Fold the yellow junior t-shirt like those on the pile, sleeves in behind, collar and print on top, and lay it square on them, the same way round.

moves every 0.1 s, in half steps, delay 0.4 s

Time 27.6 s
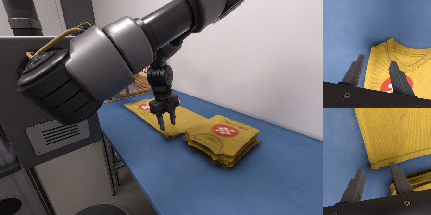C523 R506583389512599508579485559046e535476354 L440583477511599509579486560046e389486502

R536494526494500509500 L536494526495500506500
R541496529495498506500 L542496531495500506500
R548500535496500505500 L546498536496500505500e537496490
R555502542 L554500540498500504500
R562504544498500501500 L560504545
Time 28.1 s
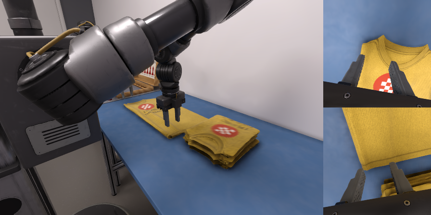C523 R512581394506600505580492559046e538477350 L446581481506600505580492560046e392486501

R563506546498500501500e495514524 L563506546498500501500
R561508547498500501500e491512529 L564506547498500501500
R556508543498500501500 L558508542498500501500
R550508538 L550510538
R541512529500500500500e501528522 L541514529501500502500
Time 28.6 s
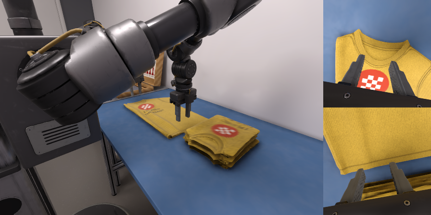C523 R524581403501600501580498560046e539480351 L459581490502600501580498560046e402486499

R532518524e506536515 L533516525e535528494
R527522520e505532514 L527522520
R523526515 L522526516
R517526513 L517526513
R511524509 L511522509
